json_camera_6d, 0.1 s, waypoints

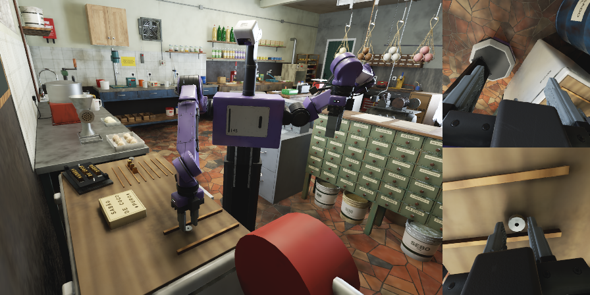R -109 253 777, -4 93 36, -78 20 -60, 35. L 393 -60 824, -4 94 35, -57 27 -78, 94. Base. Camera 562, 3 -93 -36
{"right": {"position": [-0.109, 0.253, 0.777], "rotation": [0.631, 0.298, -0.717, -0.775, 0.200, -0.599], "gripper": 0.035}, "left": {"position": [0.393, -0.060, 0.824], "rotation": [0.824, 0.226, -0.520, -0.566, 0.270, -0.779], "gripper": 0.094}, "base": [0.000, 0.000, 0.000]}

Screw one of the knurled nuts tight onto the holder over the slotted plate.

{"right": {"position": [-0.110, 0.269, 0.784], "rotation": [0.668, 0.287, -0.686, -0.743, 0.214, -0.634], "gripper": 0.035}, "left": {"position": [0.393, -0.060, 0.824], "rotation": [0.824, 0.226, -0.520, -0.566, 0.270, -0.779], "gripper": 0.094}, "base": [0.000, 0.000, 0.000]}
